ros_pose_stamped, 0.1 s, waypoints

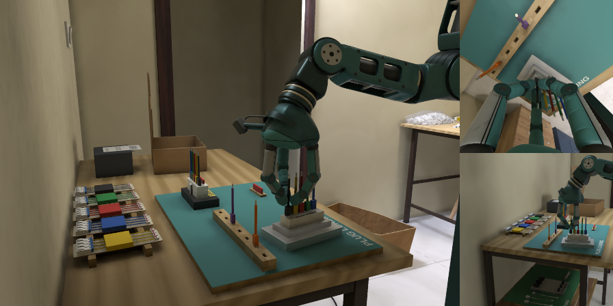R 464 -52 92, 0 0 -100, -98 -22 0, 6, tips 0 -11 152, 10 6 153, -10 6 152. Base. Camera 779 470 302, -36 -91 -21, -93 37 -1
pose: {position: {x: 0.4638, y: -0.0515, z: 0.0924}, orientation: {x: -0.781, y: 0.625, z: -0.001, w: 0.000}}
gripper: {position: 0.0064}
thumb: {thumb_x: 0.0000, thumb_y: -0.0107, thumb_z: 0.1519}
index: {index_x: 0.0102, index_y: 0.0059, index_z: 0.1525}
middle: {middle_x: -0.0104, middle_y: 0.0060, middle_z: 0.1521}
base: {forward: 0.0000, left: 0.0000, turn_left: 0.000}

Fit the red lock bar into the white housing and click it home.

pose: {position: {x: 0.4638, y: -0.0515, z: 0.1214}, orientation: {x: -0.780, y: 0.625, z: 0.005, w: -0.002}}
gripper: {position: 0.0236}
thumb: {thumb_x: 0.0000, thumb_y: -0.0227, thumb_z: 0.1519}
index: {index_x: 0.0192, index_y: 0.0109, index_z: 0.1525}
middle: {middle_x: -0.0204, middle_y: 0.0120, middle_z: 0.1521}
base: {forward: -0.0004, left: 0.0000, turn_left: 0.000}
